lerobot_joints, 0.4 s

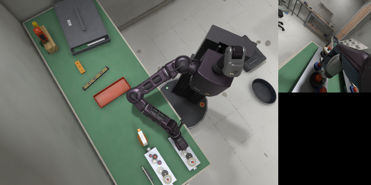R joints 63 37 -89 118 40 -38 35, 420 61 923, 7 27 -96, 49 83 27, 0, tips 18 37 68, 15 38 104, 5 36 63, -8 34 56, -19 32 50. Torso joints 704. Base. Camera 545 -176 2234, -22 -12 -97, -45 89 0
{"j1.pos": 62.6, "j2.pos": 36.9, "j3.pos": -88.5, "j4.pos": 117.6, "j5.pos": 40.5, "j6.pos": -37.7, "j7.pos": 34.9, "grip.pos": 0, "thumb_x.pos": 18.0, "thumb_y.pos": 36.6, "thumb_z.pos": 67.6, "index_x.pos": 14.9, "index_y.pos": 37.9, "index_z.pos": 103.8, "middle_x.pos": 5.1, "middle_y.pos": 36.2, "middle_z.pos": 62.9, "ring_x.pos": -8.5, "ring_y.pos": 33.8, "ring_z.pos": 55.7, "little_x.pos": -18.9, "little_y.pos": 32.3, "little_z.pos": 49.9, "t1.pos": 703.7, "forward.pos": 0.0, "left.pos": 0.0, "turn_left.pos": 0.0}

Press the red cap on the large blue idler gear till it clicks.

{"j1.pos": 61.1, "j2.pos": 36.5, "j3.pos": -89.0, "j4.pos": 116.0, "j5.pos": 39.4, "j6.pos": -36.4, "j7.pos": 34.2, "grip.pos": 0, "thumb_x.pos": 18.0, "thumb_y.pos": 36.8, "thumb_z.pos": 67.5, "index_x.pos": 14.7, "index_y.pos": 39.6, "index_z.pos": 104.1, "middle_x.pos": 5.2, "middle_y.pos": 36.2, "middle_z.pos": 62.8, "ring_x.pos": -8.2, "ring_y.pos": 33.6, "ring_z.pos": 55.9, "little_x.pos": -18.9, "little_y.pos": 32.3, "little_z.pos": 49.8, "t1.pos": 703.7, "forward.pos": 0.0, "left.pos": -0.2, "turn_left.pos": 0.0}
